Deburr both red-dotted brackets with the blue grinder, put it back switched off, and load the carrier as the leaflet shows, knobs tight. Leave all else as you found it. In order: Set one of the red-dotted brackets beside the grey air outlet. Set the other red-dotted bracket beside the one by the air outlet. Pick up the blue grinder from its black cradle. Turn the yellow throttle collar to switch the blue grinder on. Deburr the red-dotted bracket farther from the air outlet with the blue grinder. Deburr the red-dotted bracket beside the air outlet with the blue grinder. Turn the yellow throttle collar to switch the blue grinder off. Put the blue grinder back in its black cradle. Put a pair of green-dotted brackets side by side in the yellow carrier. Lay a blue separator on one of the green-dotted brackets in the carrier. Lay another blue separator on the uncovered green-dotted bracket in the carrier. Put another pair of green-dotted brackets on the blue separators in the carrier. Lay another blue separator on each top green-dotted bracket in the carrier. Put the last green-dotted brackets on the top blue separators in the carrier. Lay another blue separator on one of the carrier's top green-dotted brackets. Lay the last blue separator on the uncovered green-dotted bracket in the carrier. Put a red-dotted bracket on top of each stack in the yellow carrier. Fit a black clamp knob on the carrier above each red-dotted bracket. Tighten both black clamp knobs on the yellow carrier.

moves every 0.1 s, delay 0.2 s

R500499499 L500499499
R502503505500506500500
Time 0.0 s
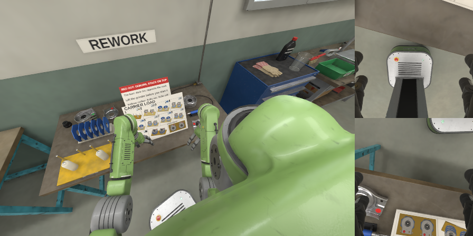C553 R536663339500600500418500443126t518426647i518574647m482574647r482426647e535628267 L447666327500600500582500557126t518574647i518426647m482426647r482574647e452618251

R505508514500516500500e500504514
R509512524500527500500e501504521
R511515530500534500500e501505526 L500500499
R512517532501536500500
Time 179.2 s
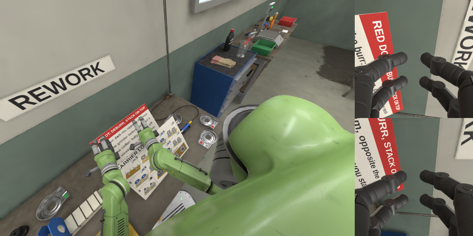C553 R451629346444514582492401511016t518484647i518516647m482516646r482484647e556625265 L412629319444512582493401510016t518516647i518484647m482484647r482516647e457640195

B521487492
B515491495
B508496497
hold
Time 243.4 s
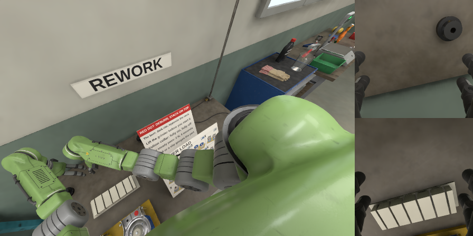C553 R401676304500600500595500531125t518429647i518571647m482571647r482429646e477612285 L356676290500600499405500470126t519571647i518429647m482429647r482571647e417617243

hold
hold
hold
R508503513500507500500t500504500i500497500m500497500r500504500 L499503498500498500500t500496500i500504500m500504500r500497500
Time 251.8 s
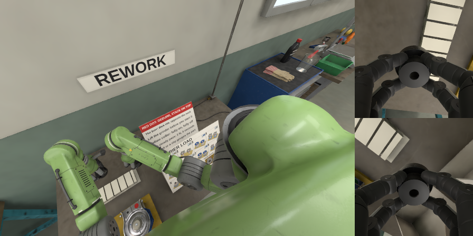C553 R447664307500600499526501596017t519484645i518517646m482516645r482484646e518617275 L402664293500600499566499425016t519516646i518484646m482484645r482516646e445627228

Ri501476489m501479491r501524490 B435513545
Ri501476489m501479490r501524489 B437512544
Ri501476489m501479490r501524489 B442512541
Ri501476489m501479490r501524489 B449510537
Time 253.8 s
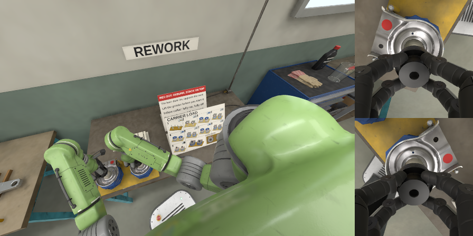C553 R446664309500600500526500596017t519484645i518517645m482516645r482485646e516618281 L401664295500600499566499425016t519516646i518484646m482484645r482516646e442626235

R501497499i502476489m502479490r502524489 L501499499500493500500e501496500
R501500499500499500500i502476489m502479490r502524489 L501505498500486500500
R501505500500492500500i502476489m502479490r502524489 L501510499501479500500e502506497
R501511501500483500500i502476489m502479490r502524489 L501512499501475501500i501524489m501524488r501477489
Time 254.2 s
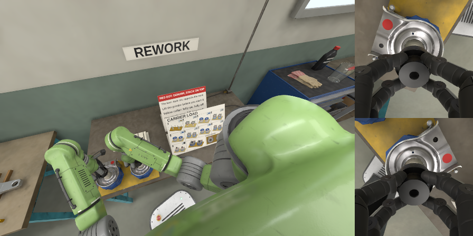C552 R446664309500600500526500597017t519484645i518517645m482516645r482485646e516617281 L401665295500600499571499429016t519516646i518484646m482484645r482516646e442627235

R502518501501478500500i502476489m502479490r502524489 L501514499501476501500i501524489m501524488r501477489
R502520500501479501500i502476489m502479490r502524489 L501513499501481500500i501524490m501524489r501477490
R502514499500487501500i502476489m502479490r502524489 L502509498500489500500i501524490m501523489r501477490
R502505499500495500500i502476489m502479490r502524489 Li501524489m501523489r501477489
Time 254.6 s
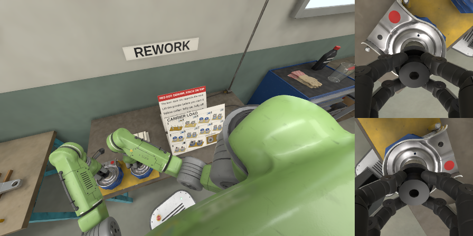C553 R446670309500600500502500600017t519484645i518517645m482516645r482485646e517619280 L401671294500600500590500456016t519516646i518484646m482484645r482516646e443631233

Ri502476489m502479490r502524489 Li501524489m501523489r501477490
Ri502476489m502479490r502524489 Li501524489m501523489r501477490
Ri502476489m502479490r502524489 Li501524489m501523489r501477490
Ri502476489m502479490r502524489 Li501524489m501523489r501477490
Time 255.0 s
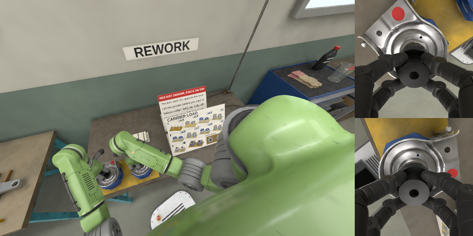C552 R447672309500600500494500600017t519484645i518517645m482516645r482485646e518620280 L401672294500600500592500462016t519516646i518484646m482484645r482516646e443631233

R500499500i502476489m502479490r502524489 L500501500i501524489m501523489r501477490
R499500500i502476489m502479490r502524489 Li501524489m501523489r501477490
Ri502476489m502479490r502524489 Li501524489m501523489r501477490
Ri502476489m502479490r502524489 Li501524489m501523489r501477490
Ri502476489m502479490r502524489 Li501524489m501523489r501477490
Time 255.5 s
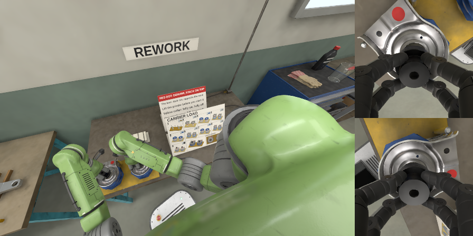C552 R446673309500600500494500600017t519484645i518517645m482516645r482485646e517620281 L401673294500600500592500462016t519516646i518484646m482484645r482516646e443632233

Ri502476489m502479490r502524489 Li501524489m501523489r501477490
R502502499i502476489m502479490r502524489 L501503499i501524489m501523489r501477490
R502509499i502476489m502479490r502524489 L501509500i501524489m501523489r501477490
R502513499i502476489m502479490r502524489 L501513500i501524489m501523489r501477490
R501513500i502476489m502479490r502524489 L501512500i501524489m501523489r501477490
R501509500i502476489m502479490r502524489 L501509499i502524489m501523489r501477490
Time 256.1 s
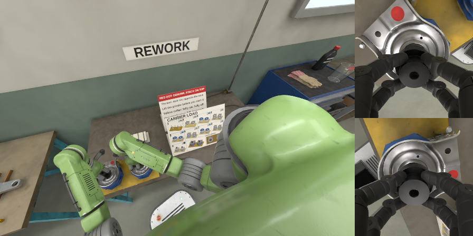C552 R446674309500600500494500600017t519484645i518517645m482516645r482485646e517620281 L401675294500600500592500462016t519516646i518484646m482484645r482516646e443632233

R501504499i502476489m502479490r502524489 L501504499i502524489m502523489r502477490
R501500499500500501500i502476489m502479491r502524489 Li502524489m502523489r502477490
Ri502476489m502479491r502524489 Li502524489m502523489r502477490
Ri502476489m502479491r502524489 L500500499500500500500i502524489m502523489r502477490
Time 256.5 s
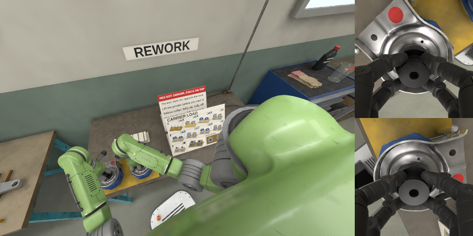C553 R446679309500600500494500600017t519484646i518517645m482515645r482485646e518622280 L401679295500600500592500462016t519516646i518484646m482484645r482516646e444634232

Ri502476489m502479491r502524489 Li502524489m502523489r502477490
Ri502476489m502479491r502524489 Li502524489m502523489r502477490
R501499500500510500500i502476489m502479491r502524489 L500500499500510500500i502524489m502523489r502477490
R501499500500532500500i502476489m502479491r502524489 L500500499500532500500i502524489m502523489r502477490
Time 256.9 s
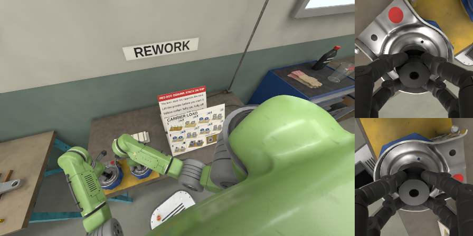C552 R446679309500600500494500600017t519484646i518517645m482515645r482485646e518622280 L401679295500600501592500462016t519516646i518485646m482485645r482516646e444634233

R501499500500550500500i502476489m502479491r502524489 L500500499500549501500i502524489m502523489r502477490
R500500500500557500500i502476489m502479491r502524489 L501500498500557501500i502524489m502523489r502477489
R500500500501558500500i502476489m502479491r502524489 L501500498500558501500i502524489m502523489r502477490
R501499500501558500500i502476489m502479491r502524489 L500500499500558501500i502524489m502523489r502477490
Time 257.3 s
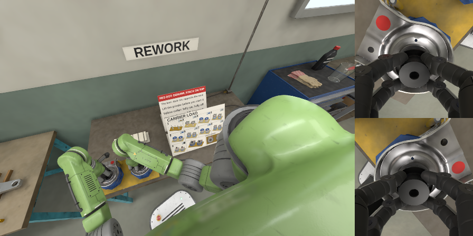C552 R446679309500600500543500590017t519484646i518517645m482515645r482485646e517624281 L401679295500600501563501422016t519516646i518484646m482485645r482516646e444633232

R501499500500558500500i502476489m502479491r502524489 L500500499500558501500i502525488m502523489r502477489
R501500500500558500500i502476489m502479491r502524489 L500500498499558501500i502524489m502523489r502477490
R501500500501558500500i502476489m502479491r502524489 L500500498499558501500i502525489m502523489r502477490
R501500500501558500500i502476489m502479491r502524489 L500500498500558501500i502525488m502523489r502477490
